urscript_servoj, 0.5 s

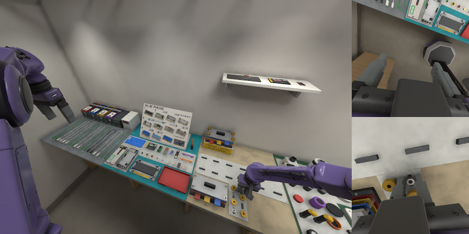R joints 107 32 22 91 -55 -39 54, 495 -297 18, 0 0 -100, -14 -99 0, 24. L joints 154 6 -53 78 48 -98 -24, 416 569 468, 0 0 -100, 0 -100 0, 94. Torso joints 789. Base. Camera 135 18 766, 78 17 -60, 21 -98 0
servoj([1.8636, 0.5624, 0.3900, 1.5814, -0.9647, -0.6836, 0.9438]) # right
rq_move(189) # right
servoj([2.6795, 0.1089, -0.9329, 1.3577, 0.8293, -1.7072, -0.4276]) # left
rq_move(0) # left
set_torso([0.789])
set_base([0.000, 0.000, 0.0000])

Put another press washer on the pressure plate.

servoj([1.8643, 0.5622, 0.3880, 1.5835, -0.9667, -0.6808, 0.9449]) # right
rq_move(221) # right
